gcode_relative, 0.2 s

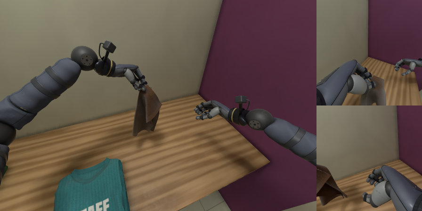R 544 -184 292, 11 81 -58, 99 -11 4, 30, tips 15 24 124, 21 70 125, 4 70 125, -12 70 121, -28 71 110. L 572 62 419, -20 -58 -79, -91 40 -6, 1, tips 20 -38 125, 20 -56 127, 4 -52 125, -13 -47 121, -28 -49 110. Base. Head 0 41. Camera 135 0 703, 75 0 -66, 0 -100 0

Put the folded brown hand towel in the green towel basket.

T1 G91 G1 X10.7 Y17.8 Z7.9 A4.9 B0.0 C0.9 S30.3
T2 G91 G1 X-0.4 Y0.1 Z0.1 A0.0 B0.0 C-1.8 S0.0
